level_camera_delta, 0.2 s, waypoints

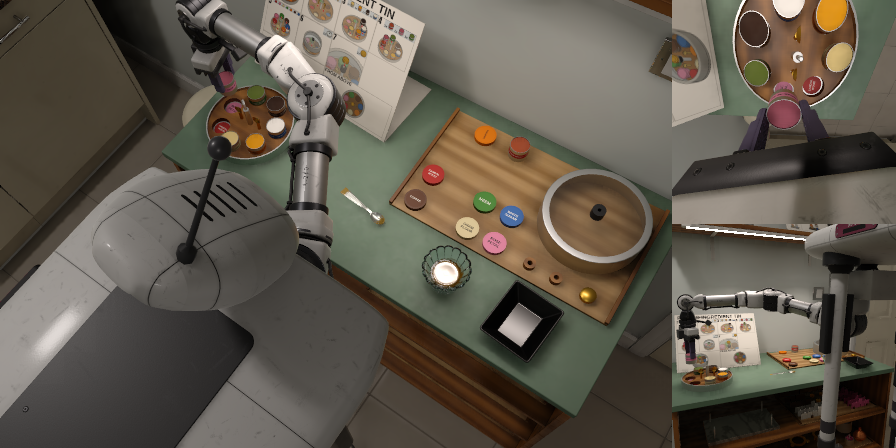R -363 1182 970, 1 100 -1, -34 -1 -94, 43. Base. Camera 1312, -8 89 44, 100 9 0

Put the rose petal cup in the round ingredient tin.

R495548504501500500488 B500500500
